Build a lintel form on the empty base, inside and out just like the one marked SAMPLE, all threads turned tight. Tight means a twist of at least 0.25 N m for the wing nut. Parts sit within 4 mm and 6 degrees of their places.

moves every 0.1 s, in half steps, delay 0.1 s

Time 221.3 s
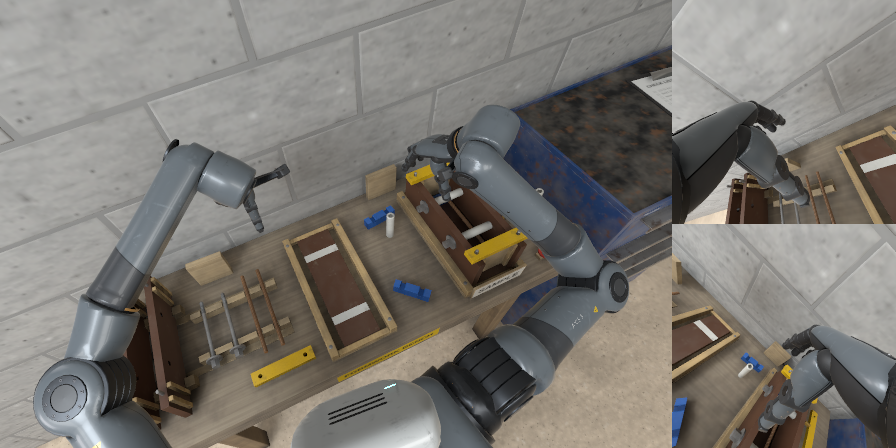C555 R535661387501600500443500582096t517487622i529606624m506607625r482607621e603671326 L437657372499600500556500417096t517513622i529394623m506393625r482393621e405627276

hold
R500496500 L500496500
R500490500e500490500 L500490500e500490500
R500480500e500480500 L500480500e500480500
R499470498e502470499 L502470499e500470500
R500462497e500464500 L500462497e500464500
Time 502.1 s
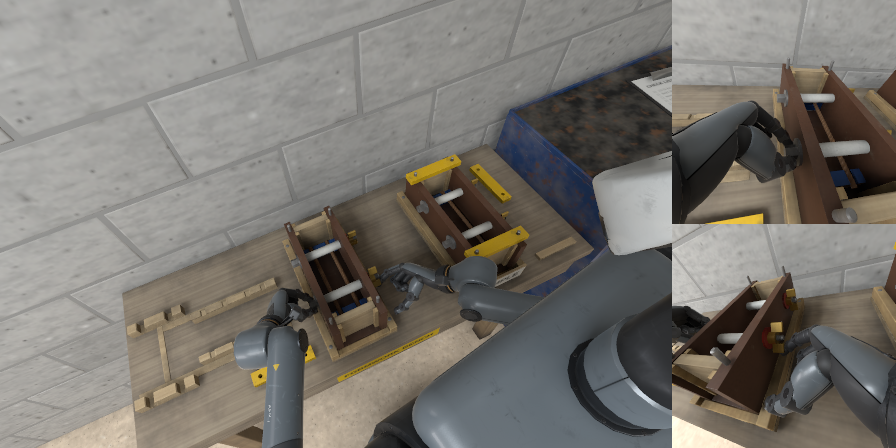C555 R513719345433564461461514591044t517507623i528592625m506543575r487541566e630663297 L463714339559576525553486416006t517471623i524443625m506455563r486457557e467664218

R506490481i498477499
R505488479i498475499
R503486480i498474499
R500498497500500500500i498473498 L502498496
hold
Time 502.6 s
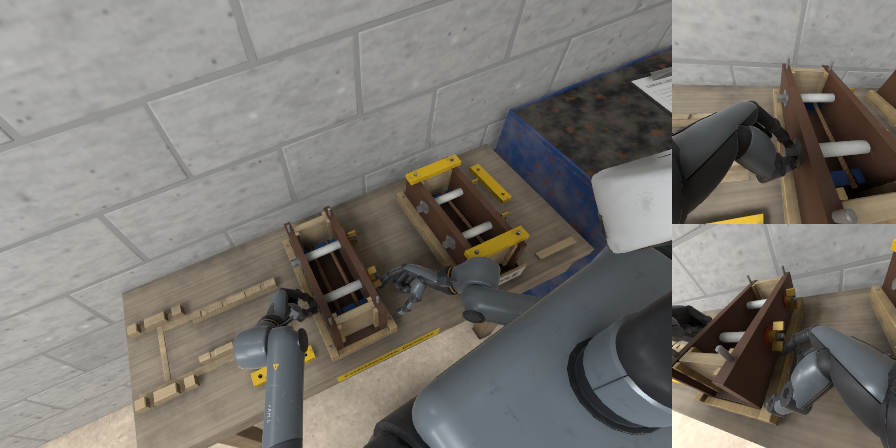C555 R514719345434564461462516591040t517507623i527585625m506543575r487541566e630662296 L463714339559576525553486416006t517471623i524443625m506455563r486457557e467664218

Ri498478497
Ri501505501
Ri502517502
Ri502519502
Ri501514501
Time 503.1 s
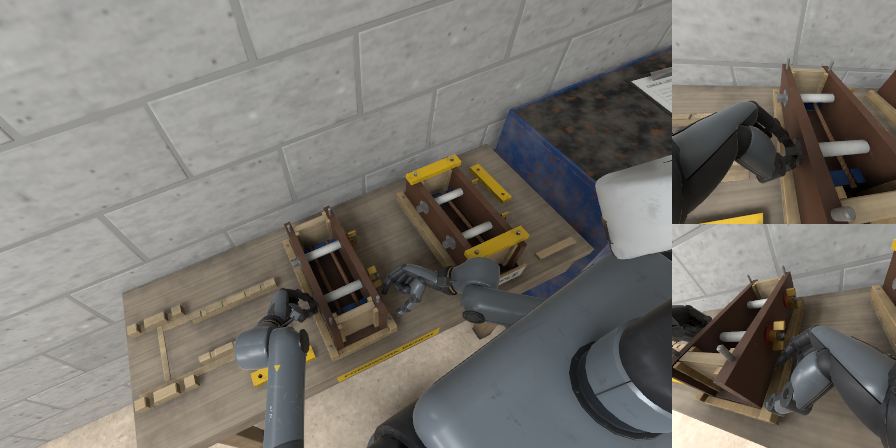C555 R514719344434564461461515591036t517508623i526578625m506543575r487541566e630662296 L464714339559577526553487417005t517470623i524442625m506455563r486457557e467664218

Ri501511500
Ri501511500
R494494502501500502500i501511499
R494490502i501511499
R494484502502498503500i501511499
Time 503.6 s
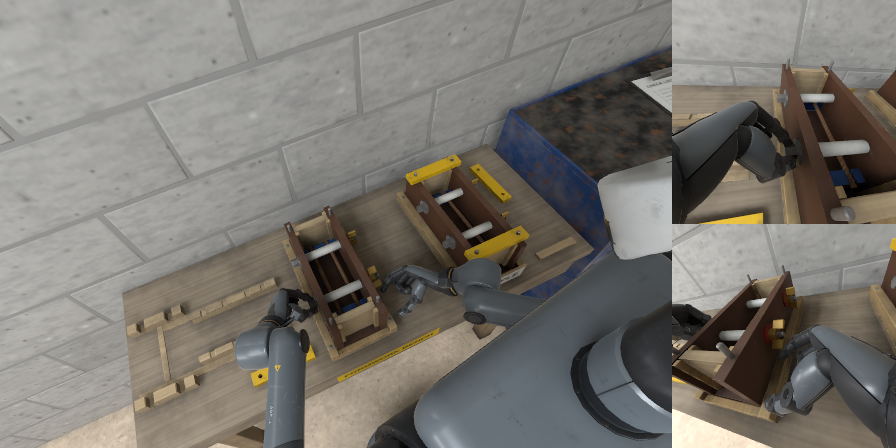C555 R514719343434564461461516591039t517507623i527582625m506543575r487541566e631662295 L464714339559577526554487417005t517470623i524442625m506455563r486457557e467664218

R494480502i501511499
R492478503i501511499
R500500500500500500500 L499500498500500500500
hold
L499500498
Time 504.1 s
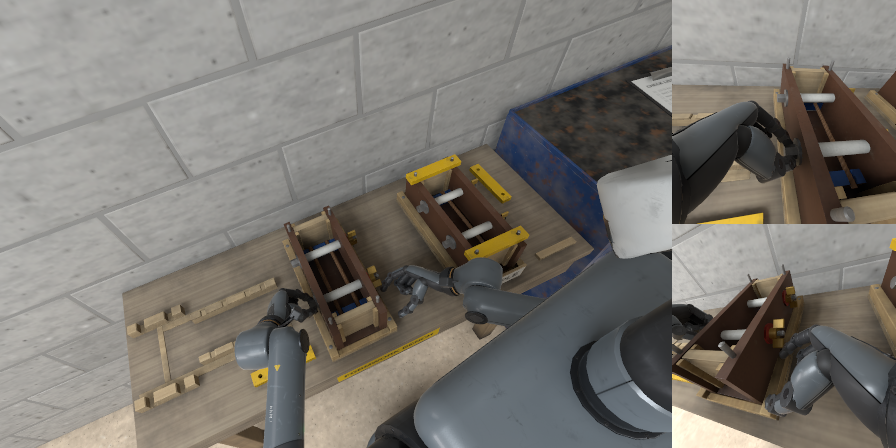C555 R515719342434564460461516591041t517507623i527587625m506543575r487541566e631661296 L464714339559577526554487417005t517470623i524442625m506455563r486457557e467664219

Ri501507500
hold
Ri501506500
Rt500498500i501508499
R494498505i501507499
R492500506502500503500
R490504510504498502500
R491504514504498502500
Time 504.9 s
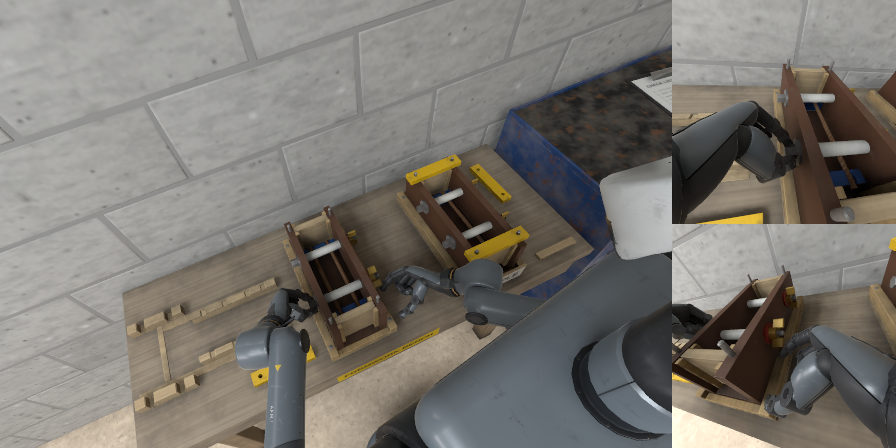C555 R515720344434564461460514591043t517506623i527587625m506543575r487541566e631662296 L464714339559577526554487417005t517470623i524442625m506455563r486457557e467664219

R497498520
R508494521501500502500
R516494515i500497500
R514492509i499494501
R508494507i499494501 Lt505470488i497531483
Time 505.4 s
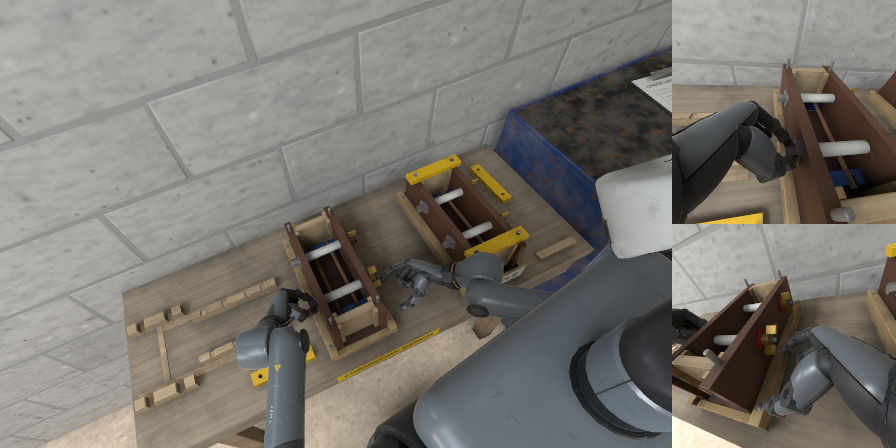C555 R517718348433564461460513591045t517506623i528591624m506543575r487541566e633660300 L464714339559577526554487417005t517470623i524442625m506455563r486457557e467664219

R501498502
Ri500498500
hold
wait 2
R497502502i500499500
R493506508t500507500i499492500m500500499r500500499
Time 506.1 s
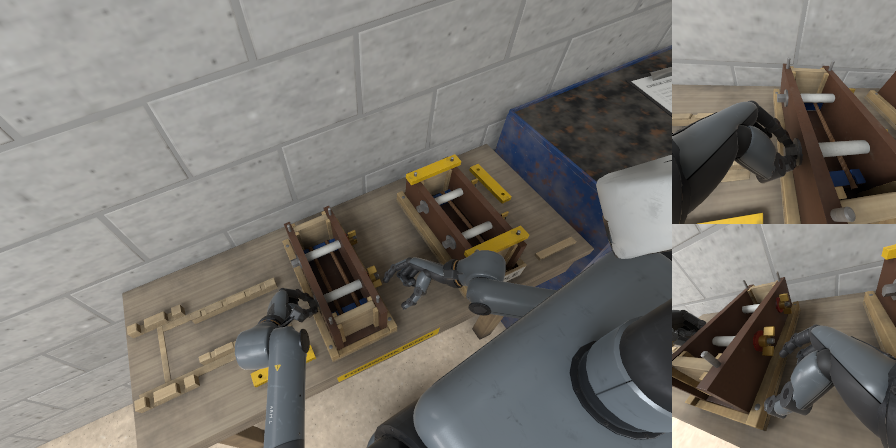C555 R517718348433564461460513591043t517505623i527587625m506543575r487541566e633660301 L464714339559577526554487417005t517470623i524442625m506455563r486457557e467664219

R488506504500498500500t500502500i500498500m500501500r500499500
R480504497t500507500i499493500m500500499r500500499
R478500491t500498500i500503500m500500501r500500501
R483498487t500498500
R492498489
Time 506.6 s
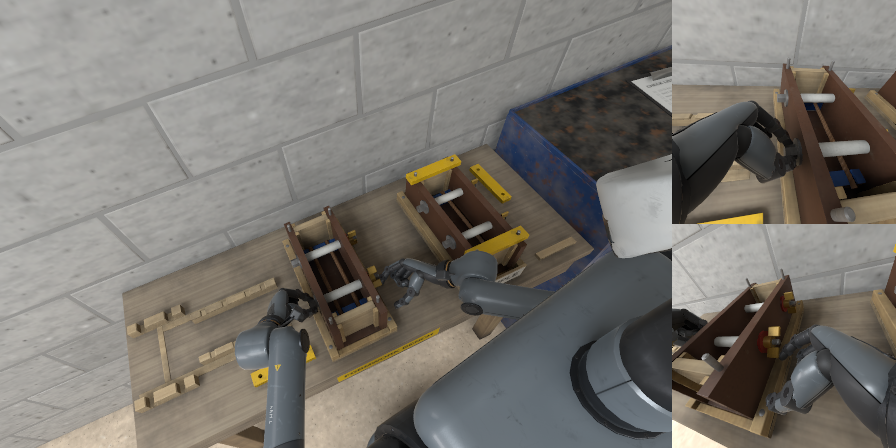C555 R512719347433564461459513590038t517509623i527583625m506544575r487540567e630662301 L464714339559577526554486417005t517470623i524442625m506455563r486457557e467664219

R496498491
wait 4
Ri500499500
R499498498
hold
hold
hold
R501498494500500500500
R501496492500502500500
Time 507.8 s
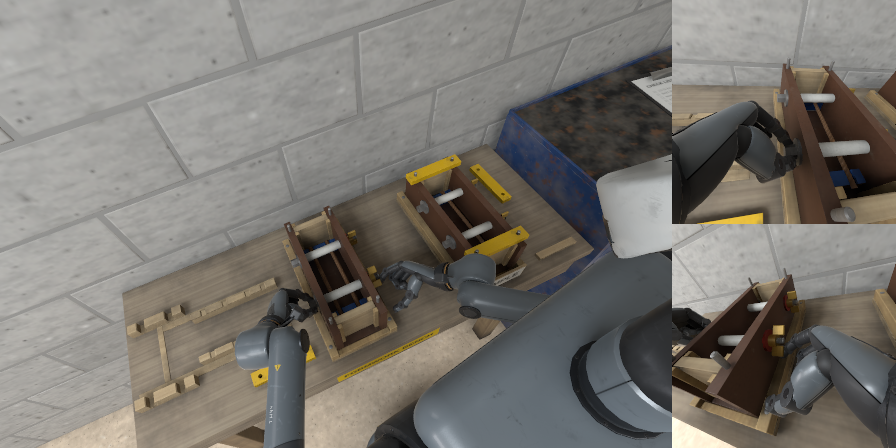C555 R512719346433563461460514590041t517507623i527586625m506544575r487540567e629663299 L464714339559577526554486417005t517470623i524442625m506455563r486457557e467664219

R500496490i500498500
R500494490
R501492492i499495500
R501492492i499493500
R502490489
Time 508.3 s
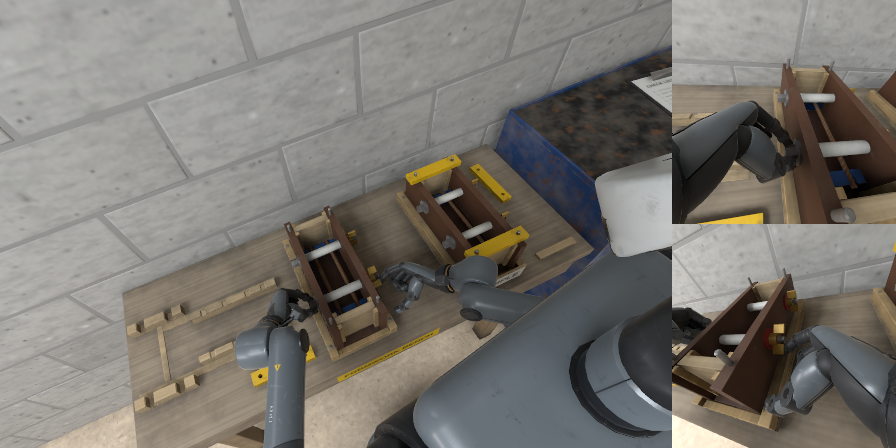C555 R513718345433564461461514591043t517507623i528590624m506544575r487540567e630663297 L463714339559577526554486417006t517471623i524443625m506455563r486457557e467664218

R502488489i499490500
R502486489i499488501
R502486489i499486501
R503486488i498484501
R503484488i498481501
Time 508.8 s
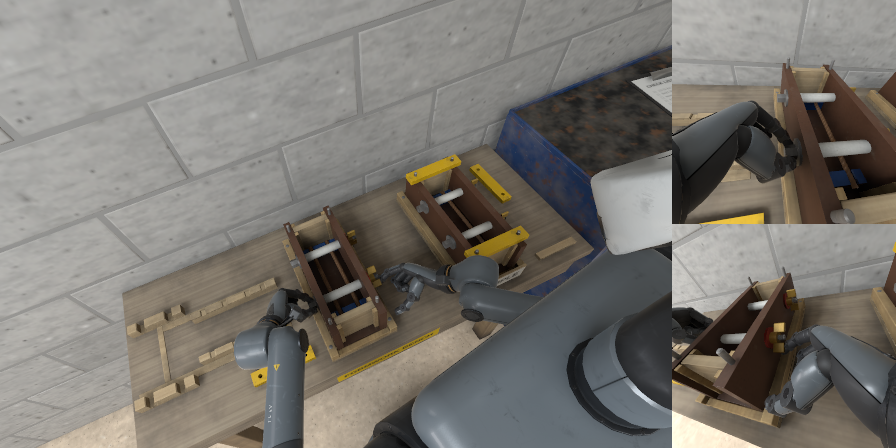C555 R513717344434564461461516591045t517507623i528594624m506544575r487540567e630662296 L463714339559577525554486417006t517471623i524443625m506455563r486457557e467664218

R503482488i498479500
R502480486i498476500
R501500494501500502500i498474500 L502498496
R501502494502500503500i497472499
R505496489505498504500i498475498
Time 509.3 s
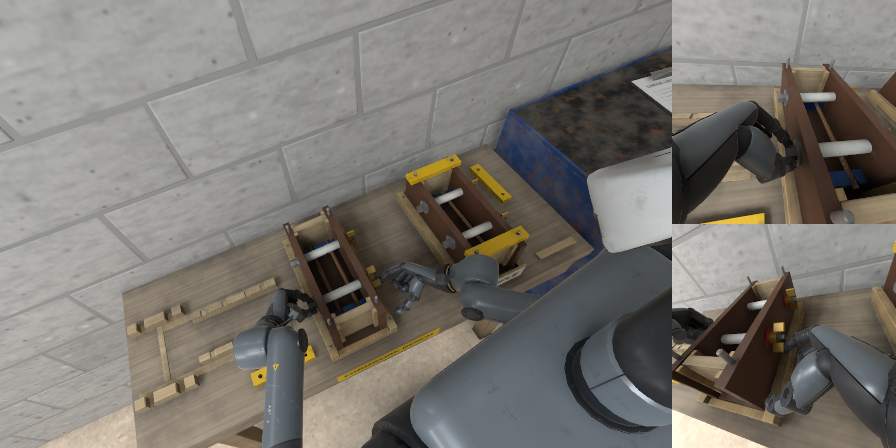C555 R513717344434564460462517591042t517507623i527588625m506544575r487540567e630662296 L463714339559577525554486417006t517471623i524443625m506455563r486457557e467664218

Ri498477498 L502498496
hold
R503494488i498477498
R502494486505498504500t500499500i498478498 Lt504479493i499520490
R503496488506498505500 Lt501495499i500505498
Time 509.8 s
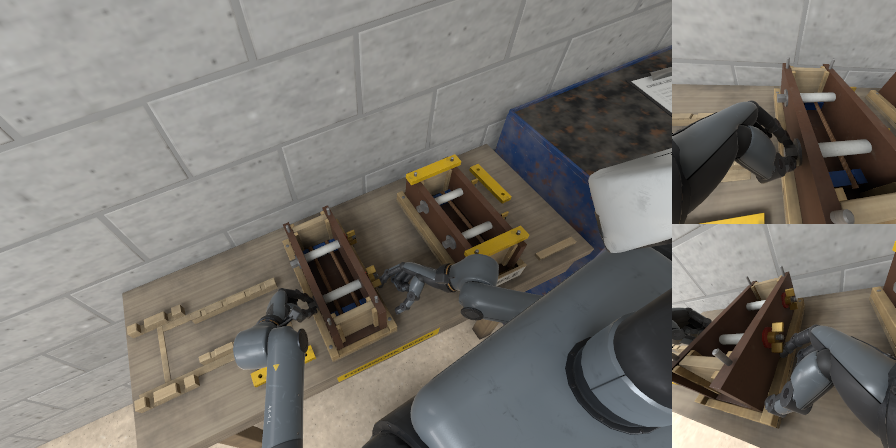C555 R513718345434564461461515591041t517507623i527587625m506544575r487540567e630662296 L463714339559577525554486417006t517471623i524443625m506455563r486457557e467664218

R506496491 L502500496t500501500i500499500
R510498497504498505500 Lt500501500i500499500
R518496504 L504500495500500500500t500501500i500498500
R527486513503500500500i499489499 L503498498t500502500i500498500
R533482528501504494500i501512501 L502496499t500506500i501492499m500501503r500501502
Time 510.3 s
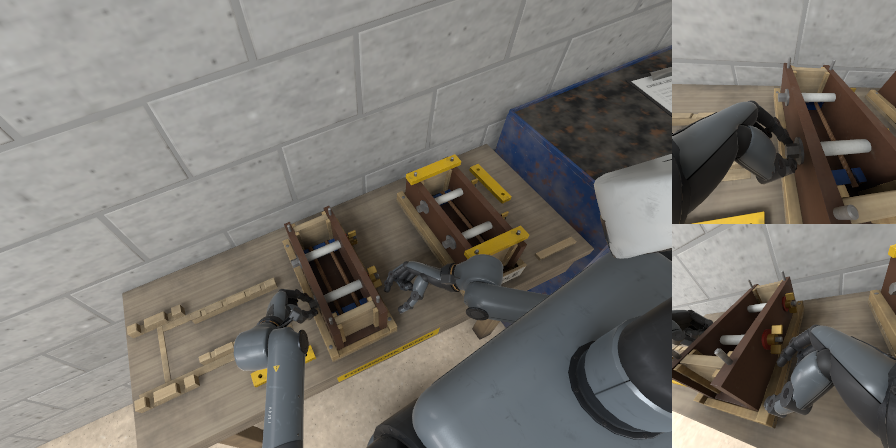C555 R517716346433564462460513591032t517506623i525566623m506544575r487540567e633660298 L463714339559577525554486417011t517474623i525438625m506455563r486457557e467664218

R537470540495510489500i502518502 L498492501t500510500i501486499m500500506r500502506
R541456549491516484500i501517501 L494486499t500514500i502480499m500499507r500503507
R540446558489518478500 L491478494500500503500t500516500i502482500m500500506r500502506
R540442568488520477500 L487476489496500505500t500513500i501488500m500500505r500500504
R540444575489522478500 L482478486494500509500t500506500m500501504r500500503
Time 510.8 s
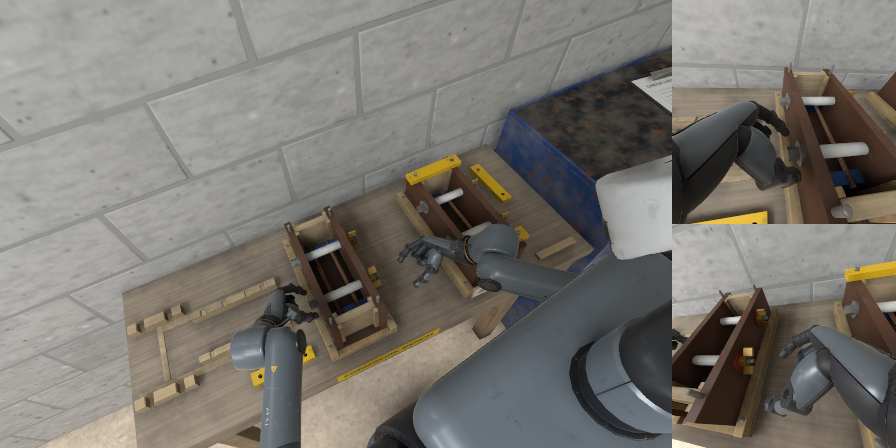C555 R529703363439572466480527594042t517506623i527586625m506544575r487540567e638657303 L461709337557579524554486417042t517493623i527415625m506455572r487460565e466663217

R542450581491522477500 L480484483493500515500m500501503
R543454585492522476500 L479496478491500522500
R544458584492522476500e496488565 L480506473487500527500
R544460584494522475500 L479514468487500529500
R548462586495522476500 L477520462485500531500
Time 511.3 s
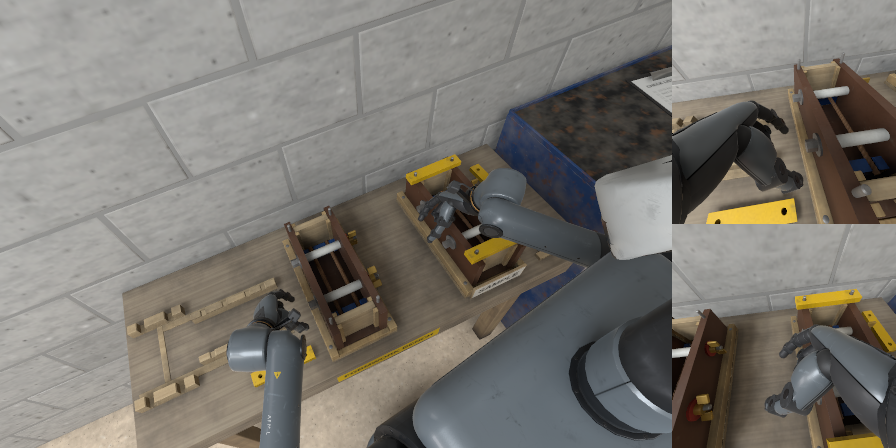C555 R542692386450582472507536593042t517506623i527586625m506544575r487540567e637654318 L454710329537592516557491418042t517494623i527414625m506456574r487460566e466661213

R550466585495524476500 L476526458485500531500
R548468582497524475500 L477530455485502531500
R550470582499526476500 L476536448485502531500
R552474578499528476500 L478538447489502528500
R554478574499528476500 L482538449492502526500
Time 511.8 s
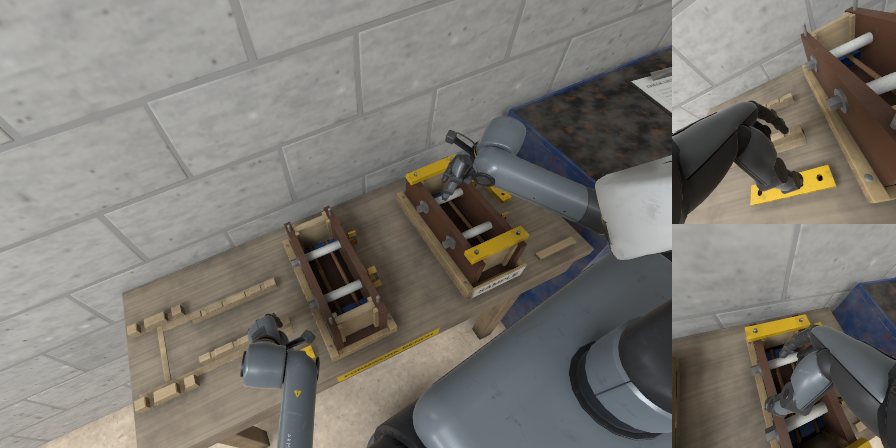C555 R557685409463591481538534586042t517506623i527586625m506544575r487540567e632650334 L447720315509599504558497418042t517494623i527414625m506456574r487460566e469660206

R554482570501528477500e486476548 L486532458493502520500
R553484565502528479500 L493524470495502514500
R551488562502528479500 L497516482498502507500
R551490556502530479500 L498508491500502503500
R550494550503530480500 L498502497
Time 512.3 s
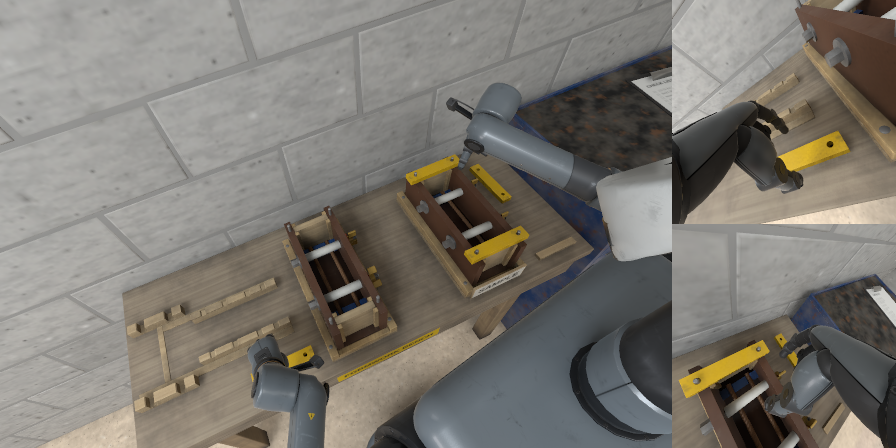C555 R571681425477597489563524574042t517506623i527586625m506544575r487540567e627644345 L445724309500600501556500417042t517494623i527414625m506456574r487460566e473659202

R548498544503530480500
R547500540504530482500
R546502536504532482500 L500500500
R543506528505532484500
R538510522505532484500
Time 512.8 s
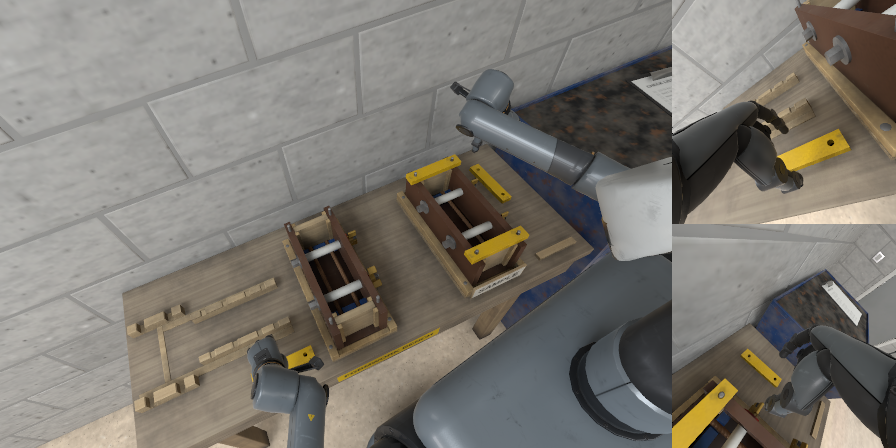C555 R585682436493600497587508549042t517506623i527586625m506544575r487540567e621642351 L445725309500600501556500417042t517494623i527414625m506456574r487460566e473659202

R535514517505530486500e480494517
R528514514505526489500
R523514511503522490500
R514512505502514493500
R507508502502508496500
